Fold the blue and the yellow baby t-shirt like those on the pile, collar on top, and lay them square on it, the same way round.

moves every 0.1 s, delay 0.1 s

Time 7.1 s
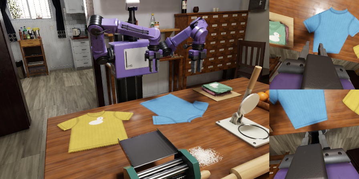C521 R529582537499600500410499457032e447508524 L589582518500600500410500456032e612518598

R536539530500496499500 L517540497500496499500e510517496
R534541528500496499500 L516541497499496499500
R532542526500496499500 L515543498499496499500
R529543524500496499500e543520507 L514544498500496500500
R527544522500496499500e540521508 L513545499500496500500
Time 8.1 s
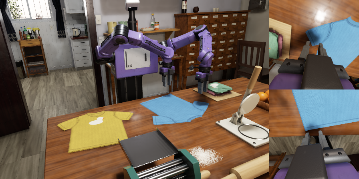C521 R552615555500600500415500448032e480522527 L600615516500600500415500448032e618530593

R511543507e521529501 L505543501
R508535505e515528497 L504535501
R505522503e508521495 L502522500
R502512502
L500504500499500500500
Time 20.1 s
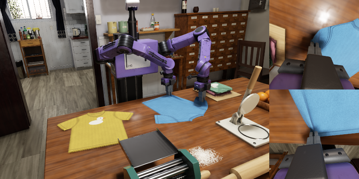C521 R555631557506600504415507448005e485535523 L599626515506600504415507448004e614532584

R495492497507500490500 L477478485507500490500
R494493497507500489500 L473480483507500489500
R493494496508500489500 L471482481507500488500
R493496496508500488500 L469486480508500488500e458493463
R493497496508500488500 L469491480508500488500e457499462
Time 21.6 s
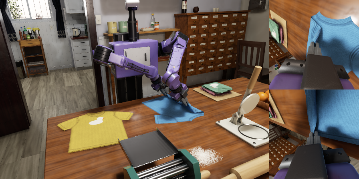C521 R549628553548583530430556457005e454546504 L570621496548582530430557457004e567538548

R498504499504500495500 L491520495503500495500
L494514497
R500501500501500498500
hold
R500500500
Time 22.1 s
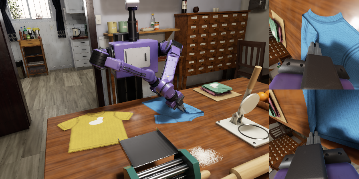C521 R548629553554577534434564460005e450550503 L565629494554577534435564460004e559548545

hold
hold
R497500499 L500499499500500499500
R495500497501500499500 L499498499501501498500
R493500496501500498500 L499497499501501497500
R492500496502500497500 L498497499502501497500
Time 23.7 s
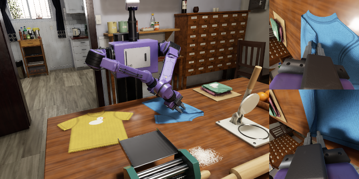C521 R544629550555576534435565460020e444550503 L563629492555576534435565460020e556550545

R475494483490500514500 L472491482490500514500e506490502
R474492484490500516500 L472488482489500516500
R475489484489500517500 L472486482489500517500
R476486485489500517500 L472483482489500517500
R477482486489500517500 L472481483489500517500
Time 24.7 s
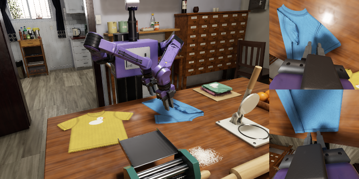C521 R526621539522597513418526449020e444527509 L543619480522597514418526449020e561541547

R471501482491500514500e504481511 L470504481491500514500
R475502484493500511500e502486508 L474505483492500512500
R479504487495500509500 L479506486494500509500
R487503492496500506500 L486505491
hold
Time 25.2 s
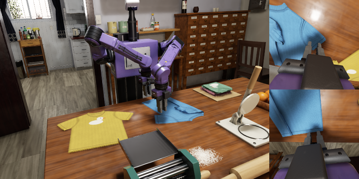C521 R515620532503600501415503447020e445520513 L531619473503600502415503447020e561543546

hold
hold
hold
L504499503500500500480
L507498505e512496503
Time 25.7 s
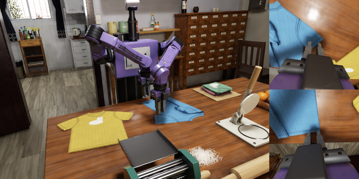C521 R513620532500600499415499447020e446520514 L529620472501600500415500447020e561544546

R500499500 L513497509
L517496512
L522495515500500501500
L525495517
L527496519
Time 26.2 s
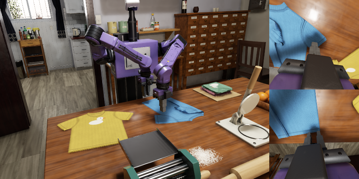C521 R513620531500600499415499447020e445520514 L534619475500600500415500447000e567540548

L527497520
L528498519
L528498519
L528498519e527490515
L527499519
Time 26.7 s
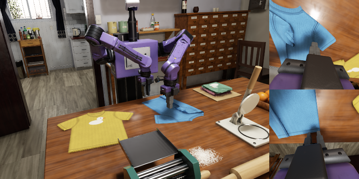C521 R513620531500600499415499447020e445520514 L544618481500600500415500447000e577534553

L528500520
R500500500 L528500519500501500500
L529501520
L529502520
L530503520e525496518
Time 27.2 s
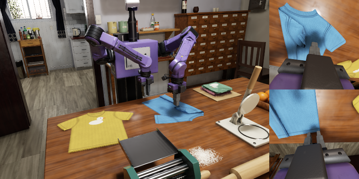C521 R513620531500600499415499447020e445520514 L555618488500600500415499448000e587530558

L530504520
L530506519
L528508518
L525510516
L522513514
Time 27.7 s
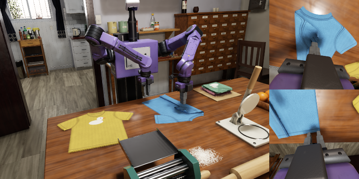C521 R513620531500600499415499447020e445520514 L566620495500600499415499448000e596529565

L518518512
L513523509e510511502
L501523501
L489520494
L479513487
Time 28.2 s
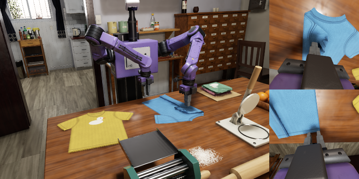C521 R513620531500600499415499447020e445520514 L573626499500600500415500448000e600531567

L474507483
L472504482
L472502482e480508482
L472502482e480509483
L471501482e480510483
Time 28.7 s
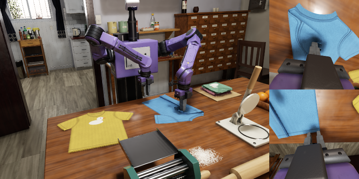C521 R513620531500600499415499447020e445520514 L564630494500600500415500448000e594534561

L472499481
L473496481
L474492481
L474488481
L474487481
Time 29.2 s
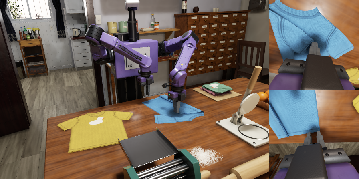C521 R513620531500600499415499447020e445520514 L554630488500600500415500448000e586537555

L474488481
L474489481
L474490481
L474491481e476511489
L473492481
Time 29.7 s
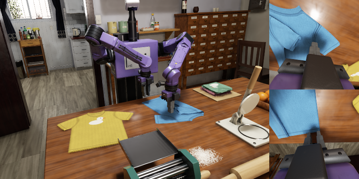C521 R513620531500600499415499447020e445520514 L544625480500600500415500448000e576538550

L473495481
L474499481
L474503483
L476505484
L480506488
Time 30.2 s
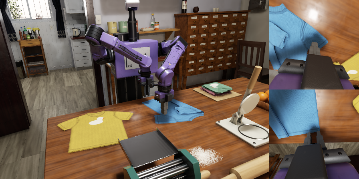C521 R513620531500600499415499447020e445520514 L534623473500600500415500448000e566544547

L485506490
L490504494
hold
hold
hold
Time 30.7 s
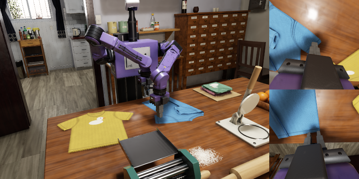C521 R513620531500600499415499447020e445520514 L528625470500600500415500448000e558549545

hold
R500502500500500500512 L500501500500500500526
R500505500 L500502500
R500509501 L500504500
R501513501501500500500 L500506501
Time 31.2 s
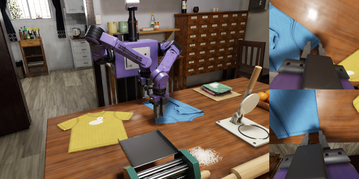C521 R513621531500600499415499447032e445520514 L527626470500600500415500448026e558550545

R501516501 L500508501
R501518500 L500509501
R500519500 L500510500500499500500
R500519501 L500511500
R500518501500500499500 L500511500
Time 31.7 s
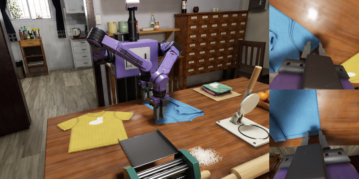C521 R514627532500600500415500447032e448523512 L527629470500600500415500447026e558551545

R500517500 L500511500
R500514500 L500510500
R500511500 L500509500
hold
hold
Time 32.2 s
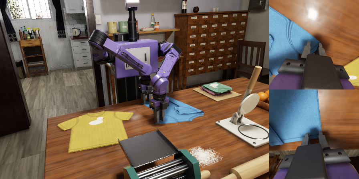C521 R514633532500600500415501447032e450526511 L527632470500600500415500447026e557553544

L500502501
hold
hold
hold
L500502500
R500502500
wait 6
R500502500500500500490 L500502500500500500490
R500501500500500500490 L500503500500500500490
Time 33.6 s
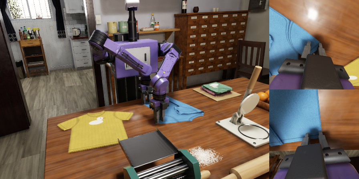C521 R514633532501600500415501447032e451526511 L527633470500600500415500447026e557554544

R500502500500500500490 L500503500500500500492
R499502499500500500490 L500503500501500500492
R499502499500500501492 L500503500501500500495
R499502499500500501494
hold
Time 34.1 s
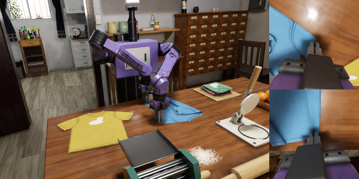C521 R514633532501600500415501447005e451526511 L527633470500600500415500447007e557554544

hold
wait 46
L499499501500501499500
L499495502
L498492502
L498489501
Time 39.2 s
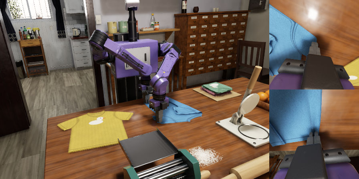C521 R514633532500600500415500447005e451526511 L527633470500600500415500447000e557553544

hold
L499494500
hold
hold
hold
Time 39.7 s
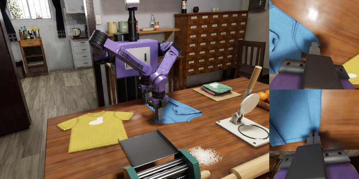C521 R514633532500600500415500447005e451526511 L527630470500600500415500448000e557551545

hold
L502500501500500500534
L503501503
L505501505
L505501506
L505503505
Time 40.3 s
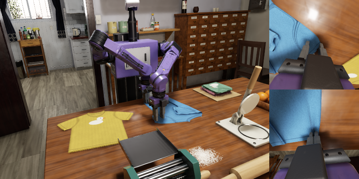C521 R514633532500600500415500447005e451526511 L527630471500600500415500448034e558550545

L504504503
L502507502
L501509501
L500509501
L500508500
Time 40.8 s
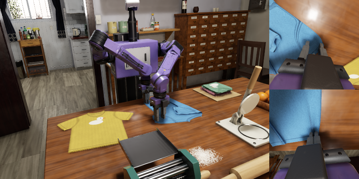C521 R514633532500600500415500447005e451526511 L529631472500600500415500448034e560549545

L500505500
hold
L500503500
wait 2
L500503500500500500490
L500503500500500500490
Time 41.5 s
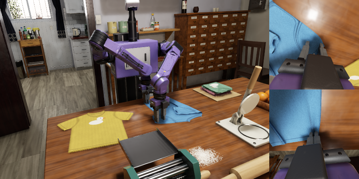C521 R514633532500600500415500447005e451526511 L529633472500600500415500448034e560550545

L500503500500500500490
L500503500501500500490
L500503500501500500490
hold
L500503500500500500493
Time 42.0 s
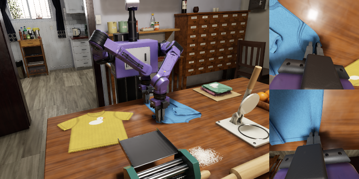C521 R514633532500600500415500447005e451526511 L529633472500600500415500447014e560550545

L500503500500500500493
L500503500500500500495
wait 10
L500504500
hold
L500503500
hold
hold
hold
hold
hold
L500504500
hold
L500503500
hold
hold
hold
hold
L500504500
hold
L500503500
hold
hold
hold
hold
hold
L500504500
hold
L500503500
hold
hold
hold
hold
L500504500
hold
L500503500
hold
hold
Re496508495
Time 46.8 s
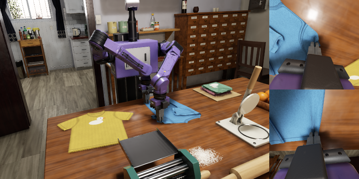C521 R514633532500600500415500447005e451526511 L529633472500600500415500447004e560550545

R500501500e486524486
Re479540480
Re476551478
Re475556480
Re477558484
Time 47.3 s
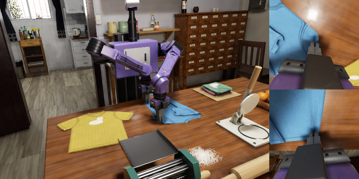C521 R514633532500600500415500447005e446535506 L529633472500600500415500447004e560550545

Re478560488
Re480560492
Re481559496
R500500499e490547500 L501499501500501501500
R500498499499502502500e496529500 L503494502
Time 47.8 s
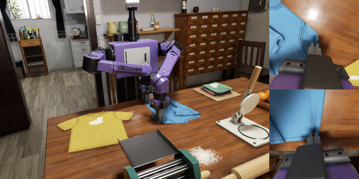C521 R514633532500600500415500447005e438556502 L529633472500600500415500447004e560550545

R501495500497503505500e507516500 L506485503499502503500
R501492501495504507500e517498500 L510476505498503504500
R503490503494504509500e528488501 L514470508497504506500
R505489503493504511500e533485502 L519469511496504507500
R506490503492503513500 L523471514495504508500
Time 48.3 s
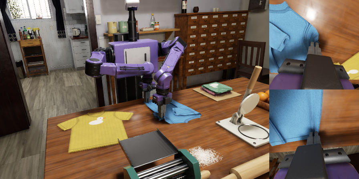C521 R514631532493600496413492451005e441562502 L532626474496600498413495450004e566544546

R506491503491502515500 L528474516495502508500
R507492504491501516500 L532479519495501509500
R507494505490500517500 L534484520496500509500
R508496505490500517500 L534491521497500507500e544490527
R508498505490500517500 L534498520
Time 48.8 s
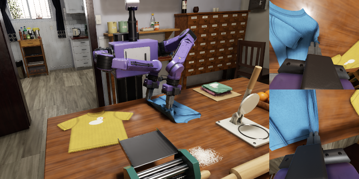C521 R517628533473595486416470455005e457555504 L543618480484598492413482453004e583534554

R508500504490500516500 L532505519499500502500
R508501505491500516500 L530510518
R508502505491500515500 L528514516501500498500
R508502505492500514500 L525516514504500493500
R507502505493500513500 L522518512506500489500
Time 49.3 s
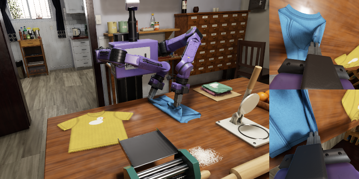C521 R520628535454585475425447459005e475550511 L555620487483598491414480453004e595532562

R507502504493500511500 L518520510508500487500
R505503503494500509500 L513520508507500488500
R505503503495500507500 L510517506506500490500e488505489
L506513504504500493500e492505492
hold
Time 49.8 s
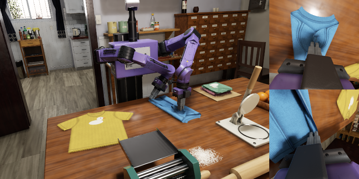C521 R522629536443576469433435464005e486549520 L561627490497600499412497452004e591533559

L501504501501500497500
R500500500
hold
hold
R503500502501500500515 L504499502500500500520
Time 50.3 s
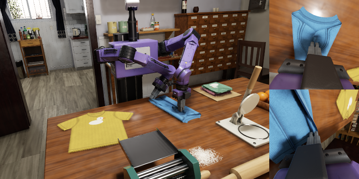C521 R522629536442575468434434465005e488549521 L561628490500600500412500452004e590533558

R507499505 L508498504
R512498508502500498500 L515497508
R517498511502500497500 L520497511
R521497513504500493500 L525498515
R524497514506500491500 L528499516
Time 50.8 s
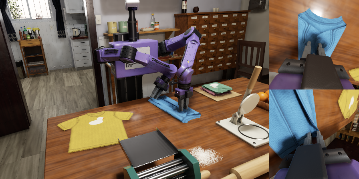C521 R526628539443576469433435464020e489549522 L566628492500600500412500452024e592532560

R526494515507500487500 L529500517e522498519
R526490514509500485500 L530500517
R522485511509500483500 L529499516500502500500
R516481508510500482500 L528496515500505500500
R509478503510500482500 L527490513500508500500
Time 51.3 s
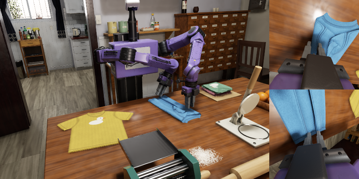C521 R535625544457588477423452458020e488551521 L577627498500600500412500453024e600531567

R505475499510500482500 L526484511500511500500
R503474497510501482500e464506474 L525479508500514500500
R501474495510502483500 L523476506501516500500
R498476492509506483500 L521475503501517500500
R493478487508509484500 L520474501501518500500
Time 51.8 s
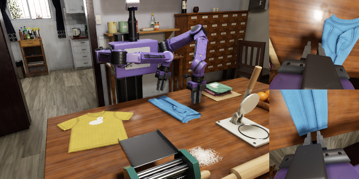C521 R537616543479597489414477454020e476552512 L586621502500600500405500468024e606529574

R489480484507511486500 L517475500500518500500e509500512
R486483482506511488500 L515476498500517500500e508501510
R486486483505509490500 L511480498500514500500
R488490486503508492500 L508484498500511500500
R492493491502505495500 L505490498500507500500
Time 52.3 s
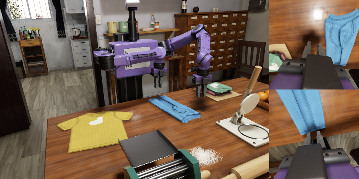C521 R534610538495600498407495464020e460555505 L592613501500600500401500487024e609529578

R495497495
L501498500500502500500
hold
L500500500
hold
